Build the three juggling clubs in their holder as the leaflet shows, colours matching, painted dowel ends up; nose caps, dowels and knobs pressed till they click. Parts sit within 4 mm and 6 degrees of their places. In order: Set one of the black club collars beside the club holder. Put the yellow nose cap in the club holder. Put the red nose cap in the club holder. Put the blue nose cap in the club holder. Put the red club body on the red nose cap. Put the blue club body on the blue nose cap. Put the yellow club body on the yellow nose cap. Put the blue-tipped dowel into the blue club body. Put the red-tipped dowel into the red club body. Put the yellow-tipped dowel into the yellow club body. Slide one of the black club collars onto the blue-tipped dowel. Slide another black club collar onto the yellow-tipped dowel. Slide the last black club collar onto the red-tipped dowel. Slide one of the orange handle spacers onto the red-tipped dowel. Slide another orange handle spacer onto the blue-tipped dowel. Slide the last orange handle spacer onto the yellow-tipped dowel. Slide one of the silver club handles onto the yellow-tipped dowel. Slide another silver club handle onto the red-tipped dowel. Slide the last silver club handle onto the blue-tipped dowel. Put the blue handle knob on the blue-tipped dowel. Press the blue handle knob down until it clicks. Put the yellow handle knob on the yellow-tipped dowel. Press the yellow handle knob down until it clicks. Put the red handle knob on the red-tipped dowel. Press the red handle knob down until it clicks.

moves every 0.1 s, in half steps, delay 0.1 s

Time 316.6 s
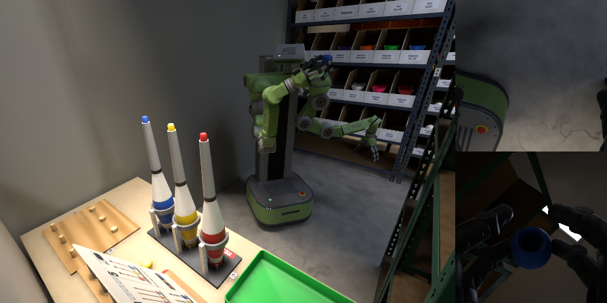C527 R599535497585449485500471596030t519477647i518523647m482525647r482475647e543640530 L735707605499600499551500414126t518574647i518426647m482426647r482574647e659657610

Rm500471489r500529489 B517474482
B521468478
Rr500529488 B525462474
B528457470
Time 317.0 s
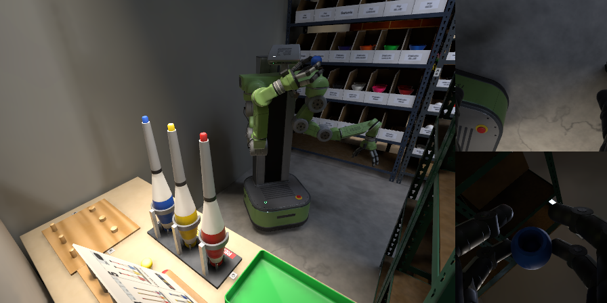C527 R577535484583449479506471595030t518477647i518523647m482525647r482475647e526640522 L721707583500600500545500411126t518574647i518426647m482426647r482574647e646657594

Rm500470488r500530488 B530453467
B533449464
B535446462
Rm500469488 B536443460
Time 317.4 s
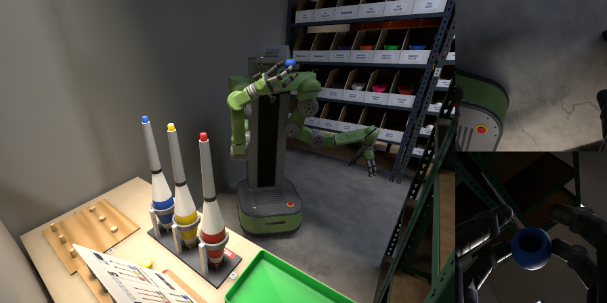C527 R543535468580449470516471594030t518477647i518523647m482525647r482475647e496640511 L697707550500600500535500406126t518574647i518426647m482426647r482574647e624657570

Rr500530487 B537441459
Rm500469487 B538440458
Rr500531487 B537441459
Rm500468487 B537441459
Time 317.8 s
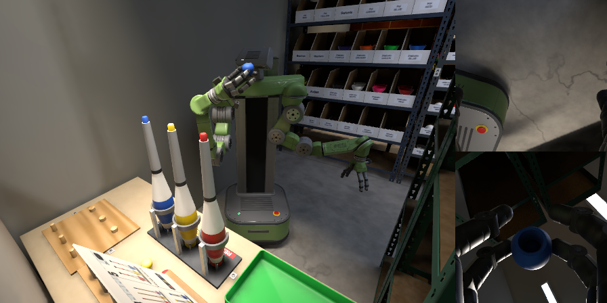C527 R507536455577449461527471592030t519477647i518523647m482525647r482476647e461640503 L669707520500600500525500403126t518574647i518426647m482426647r482574647e594657545

B537442460
B536445461
Rm500468486 B533448463
Rm500467486r500532486 B531451466
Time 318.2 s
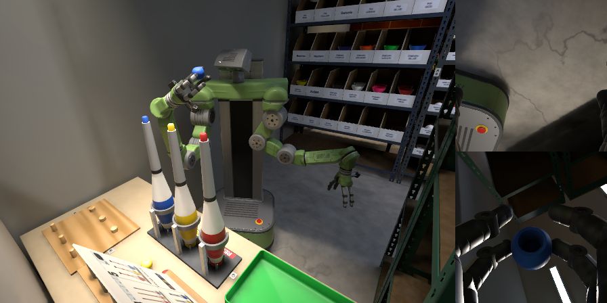C527 R465536446571449452538471588030t519477647i518523647m482525647r482476647e426640499 L634707491500600500513500401126t518574647i518426647m482426647r482574647e564657525

B528456469
B525461472
B522467476
B519473481
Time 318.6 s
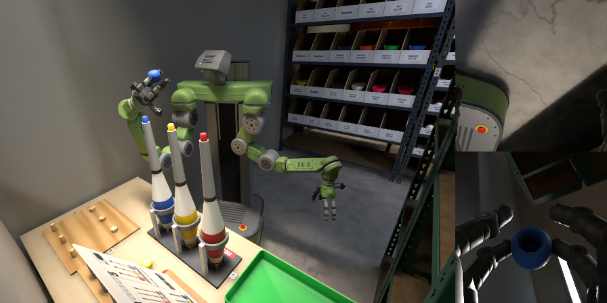C527 R434536443567449446545471584030t518477647i518523647m482525647r482476647e401640499 L606707473500600500504500400126t518574647i518426647m482426647r482574647e541657513

Rm500466485 B514479485
B510485490
Rr500533485 B505492495
hold
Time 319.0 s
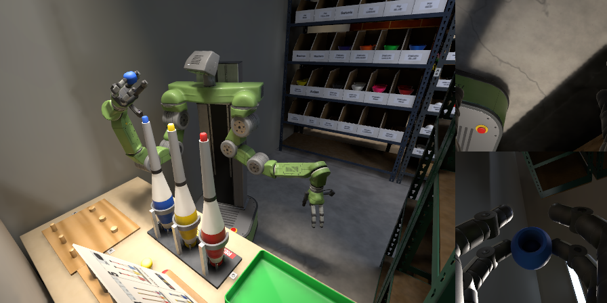C527 R419536442564448444549471582030t518477647i518523647m482525647r482476647e392640499 L593707465500600500500500400126t518574647i518426647m482426647r482574647e531657509

Rm500465485
hold
Rm500465484
Rr500534485
